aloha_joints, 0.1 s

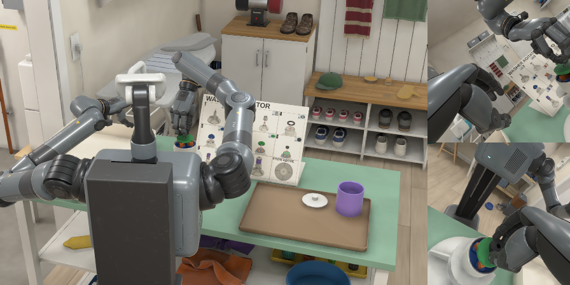R joints 100 29 -75 51 136 -113 -106, 570 -38 264, -3 -1 -100, -93 36 2, 21, tips 17 29 123, 25 67 125, 6 66 124, -13 42 57. L joints 25 59 -14 126 57 -44 17, 604 143 285, 46 -36 -81, -64 50 -58, 36, tips 17 -20 123, 26 -73 124, 6 -73 124, -15 -73 121. Torso joints 611. Base. Camera -1220 -272 1161, 88 7 -46, 8 -100 1
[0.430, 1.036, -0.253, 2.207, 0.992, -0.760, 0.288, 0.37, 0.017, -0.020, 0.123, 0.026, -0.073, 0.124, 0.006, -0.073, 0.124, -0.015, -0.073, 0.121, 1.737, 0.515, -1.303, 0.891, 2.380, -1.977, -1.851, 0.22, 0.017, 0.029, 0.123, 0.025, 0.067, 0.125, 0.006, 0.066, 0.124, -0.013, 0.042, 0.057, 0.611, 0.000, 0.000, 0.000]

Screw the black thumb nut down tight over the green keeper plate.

[0.430, 1.036, -0.253, 2.207, 0.991, -0.760, 0.288, 0.37, 0.017, -0.020, 0.123, 0.026, -0.073, 0.124, 0.006, -0.073, 0.124, -0.015, -0.073, 0.121, 1.729, 0.514, -1.304, 0.895, 2.374, -1.970, -1.853, 0.06, 0.019, 0.051, 0.116, 0.024, 0.055, 0.121, 0.006, 0.055, 0.120, -0.013, 0.042, 0.057, 0.611, 0.000, 0.000, 0.000]
